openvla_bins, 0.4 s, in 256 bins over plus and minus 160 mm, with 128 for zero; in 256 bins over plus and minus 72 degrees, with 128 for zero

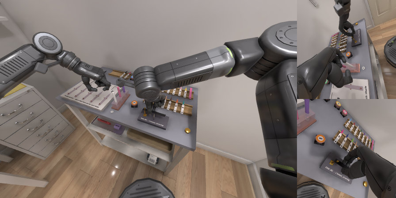R 13 54 475, -2 81 58, 36 -54 76, 10, tips 15 34 125, 23 60 125, 6 59 126, -10 40 63, -21 39 57. L -223 -37 466, 4 70 71, -100 8 -3, 13, tips 17 -27 106, 18 -67 107, 7 -43 74, -9 -40 66, -21 -39 59. Base. Head -8 38. Camera 448, 2 -71 -71

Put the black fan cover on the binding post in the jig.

128 130 131 137 125 125 0 128 128 128 128 128 128 128 128 128 128 128 128 128 128 128 128 128 128 128 128 128 34 128 128 128 128 128 128 128 128 128 128 128 128 128 128 128 128 128 128 128 128
